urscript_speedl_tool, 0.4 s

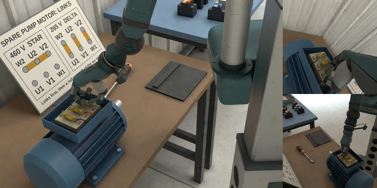R -195 663 762, -10 99 -6, -99 -10 10, 0, tips 18 35 106, 19 56 108, 7 44 72. Base. Camera 868, -4 64 77, 100 6 0

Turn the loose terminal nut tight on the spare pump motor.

speedl(in_tool([0.000, 0.000, 0.000, 0.00, 0.00, 0.00]), a=5)
rq_move(244)
set_thumb([-0.012, -0.013, 0.002])
set_index([0.007, 0.015, 0.002])
set_middle([0.000, 0.000, 0.000])
set_base([0.000, 0.000, 0.000])
